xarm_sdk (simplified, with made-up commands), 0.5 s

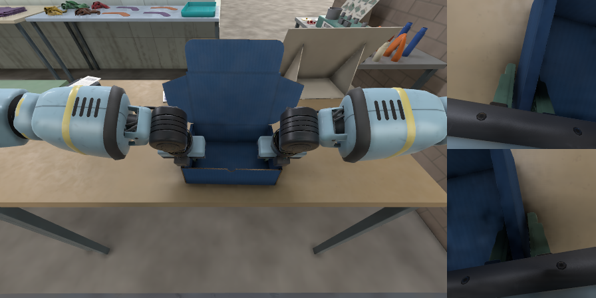R 537 -146 842, 41 0 -91, -1 -100 0, 17. L 537 102 842, 40 -2 -92, -1 -100 1, 18. Base. Head 0 49. Camera 206 1 1257, 66 0 -75, 0 -100 0
right.set_servo_cartesian([536.8, -146.2, 841.9, -179.8, -24.2, -0.8])
right.set_gripper_position(135)
left.set_servo_cartesian([537.0, 102.2, 841.7, 179.3, -23.7, -0.5])
left.set_gripper_position(136)
base.move(0.0, 0.0, 0.0)
head.move(-0.1, 48.8)

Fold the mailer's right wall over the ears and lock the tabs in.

right.set_servo_cartesian([539.1, -148.4, 823.3, -180.0, -24.9, -0.2])
right.set_gripper_position(136)
left.set_servo_cartesian([538.8, 99.8, 823.7, 179.3, -25.0, -0.2])
base.move(0.2, -0.1, 0.0)
head.move(-0.1, 48.7)
